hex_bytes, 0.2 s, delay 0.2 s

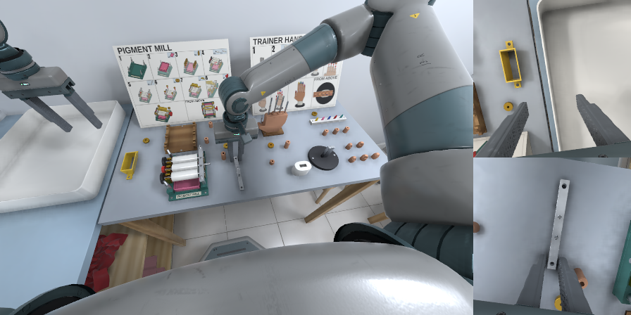R -2 485 340, 0 100 0, -99 0 -17, 21. L -489 352 371, 0 100 1, -99 0 -17, 80. Camera 499, 0 82 57, 100 0 0

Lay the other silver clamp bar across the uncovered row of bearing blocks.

8038017E5800800800FFF800800800800800800606
